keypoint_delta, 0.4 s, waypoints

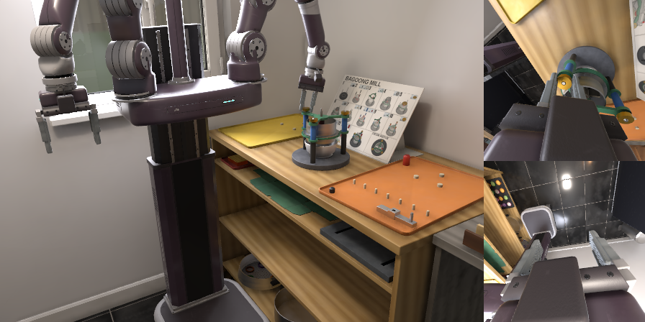R -401 273 871, 0 100 0, -88 0 -47, 94. L 232 380 1520, -20 98 0, 97 19 -16, 28. Base. Camera 572, -2 36 93, 100 5 0

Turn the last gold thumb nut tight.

R500500500 L500501501465492490538507509 B499500500
